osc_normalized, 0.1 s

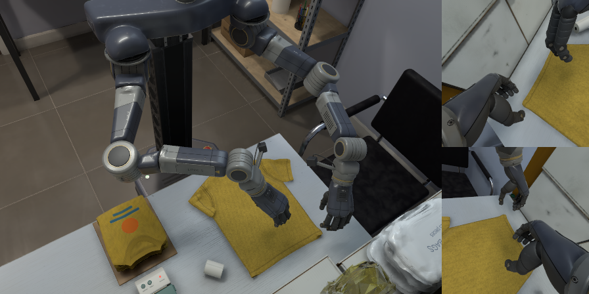R 587 -15 131, -7 7 -100, 84 54 -2, 52, tips 15 13 124, 21 80 125, 4 80 125, -13 81 121, -28 83 109. L 681 132 102, -6 -2 -100, -83 55 4, 43, tips 15 -19 124, 21 -77 126, 4 -77 125, -12 -77 122, -28 -79 109. Base. Camera 875 -441 1070, -48 36 -80, 52 85 7

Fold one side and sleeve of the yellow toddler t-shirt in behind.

[-0.076, 0.093, 0.002, 0.004, -0.016, 0.088, -0.08, 0.000, 0.000, 0.000, 0.000, 0.000, 0.000, 0.000, 0.000, 0.000, 0.000, 0.000, 0.000, 0.000, 0.000, 0.000, -0.006, 0.002, 0.000, 0.015, -0.030, -0.087, 0.20, 0.005, -0.028, 0.000, 0.000, 0.000, 0.000, 0.000, 0.007, 0.002, 0.000, 0.000, 0.000, 0.000, 0.006, 0.000, 0.000, 0.000, 0.000]
